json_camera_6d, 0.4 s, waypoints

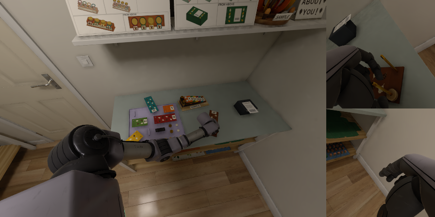R 352 583 383, 0 60 80, 84 -44 33, 96, tips 15 -12 123, 26 105 124, 5 106 125, -16 106 122, -40 102 103. L 355 168 825, 1 59 81, -95 25 -18, 16, tips 15 -25 108, 23 -68 110, 5 -44 74, -11 -40 66, -27 -38 59. Base. Head 65 54. Camera 802, 0 -59 -80
{"right": {"position": [0.352, 0.583, 0.383], "rotation": [-0.547, -0.672, 0.499, 0.837, -0.440, 0.325], "gripper": 0.096, "thumb": [0.015, -0.012, 0.123], "index": [0.026, 0.105, 0.124], "middle": [0.005, 0.106, 0.125], "ring": [-0.016, 0.106, 0.122], "little": [-0.040, 0.102, 0.103]}, "left": {"position": [0.355, 0.168, 0.825], "rotation": [0.305, 0.766, -0.566, -0.952, 0.249, -0.176], "gripper": 0.016, "thumb": [0.015, -0.025, 0.108], "index": [0.023, -0.068, 0.110], "middle": [0.005, -0.044, 0.074], "ring": [-0.011, -0.040, 0.066], "little": [-0.027, -0.038, 0.059]}, "base": [0.000, 0.000, 0.000], "head": [1.138, 0.934]}

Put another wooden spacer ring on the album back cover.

{"right": {"position": [0.352, 0.583, 0.383], "rotation": [-0.547, -0.672, 0.499, 0.837, -0.440, 0.325], "gripper": 0.096, "thumb": [0.015, -0.012, 0.123], "index": [0.026, 0.105, 0.124], "middle": [0.005, 0.106, 0.125], "ring": [-0.016, 0.106, 0.122], "little": [-0.040, 0.102, 0.103]}, "left": {"position": [0.283, 0.149, 0.780], "rotation": [0.129, 0.795, -0.592, -0.992, 0.103, -0.078], "gripper": 0.016, "thumb": [0.015, -0.024, 0.108], "index": [0.022, -0.068, 0.110], "middle": [0.005, -0.044, 0.073], "ring": [-0.011, -0.040, 0.065], "little": [-0.027, -0.038, 0.059]}, "base": [0.000, 0.000, 0.000], "head": [1.138, 0.934]}
